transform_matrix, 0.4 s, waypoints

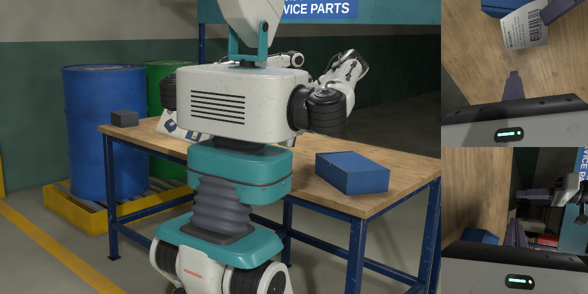R 550 43 173, 98 4 -19, 19 -8 98, 0. L 670 119 164, 19 -8 -98, -90 37 -21, 0. Base. Camera -959 -656 542, 78 56 -26, 59 -81 1
right matrix: -0.020 0.192 0.981 0.550 0.996 -0.078 0.035 0.043 0.083 0.978 -0.190 0.173; gripper: 0.000
left matrix: -0.383 -0.904 0.193 0.670 -0.924 0.375 -0.076 0.119 -0.003 -0.208 -0.978 0.164; gripper: 0.000
base: 0.000 0.000 0.000

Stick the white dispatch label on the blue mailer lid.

right matrix: -0.017 0.192 0.981 0.551 0.996 -0.077 0.033 0.043 0.082 0.978 -0.190 0.173
left matrix: -0.383 -0.903 0.195 0.670 -0.924 0.375 -0.078 0.120 -0.002 -0.210 -0.978 0.164
base: -0.018 0.001 -0.175
